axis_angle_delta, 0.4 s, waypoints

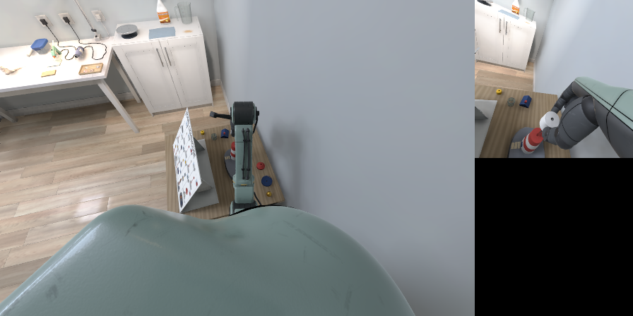R 515 350 1011, -6 16 -98, 93 36 0, 18, tips 20 30 148, 20 81 150, 8 54 76, -13 51 67. Base. Head 35 58. Camera 87 40 1609, 44 30 -85, 57 -82 0

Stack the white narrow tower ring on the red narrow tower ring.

position: 0.0 -0.1 -5.4; rotation: -0.55 0.83 -0.03 0.1; gripper: 0.3; thumb: 0.1 1.2 -0.2; index: 0.2 -1.2 -0.3; middle: 0.0 -0.1 0.1; ring: 0.0 -0.1 0.1
base: 0.0 0.0 0.0
head: -0.1 0.0
